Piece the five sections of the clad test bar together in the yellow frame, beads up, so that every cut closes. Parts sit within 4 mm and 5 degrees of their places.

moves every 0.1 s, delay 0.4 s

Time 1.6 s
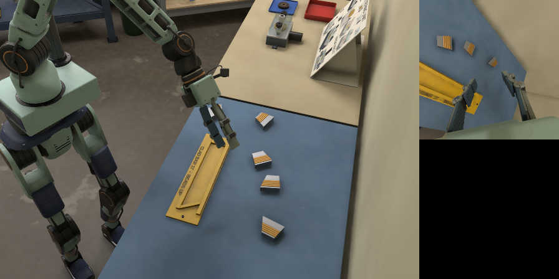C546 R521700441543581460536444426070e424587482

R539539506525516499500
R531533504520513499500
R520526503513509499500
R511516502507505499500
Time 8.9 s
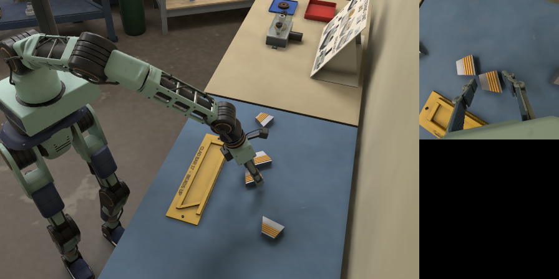C546 R539741452535593514537500407064e440629443

hold
hold
R500498500
R500494501
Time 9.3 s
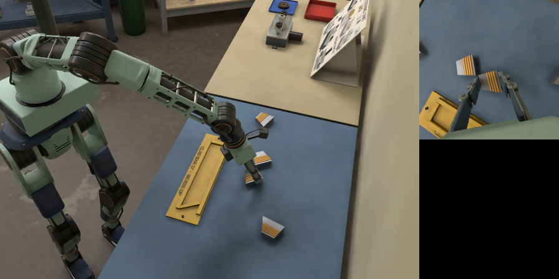C546 R539741452535593514537500407049e440629443

R499485502500499500500
R496476504498497499500
R488470510493492498500
R480471519488485497500
R470478530485476498500
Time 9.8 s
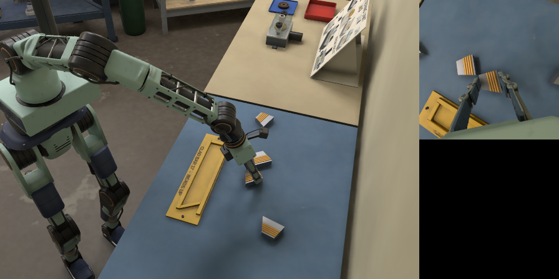C546 R539740452535593514538500407049e439628444

R462487537486469499500
R459496539494465500500
R460503537502465503500e479510467
R467511530508470504500
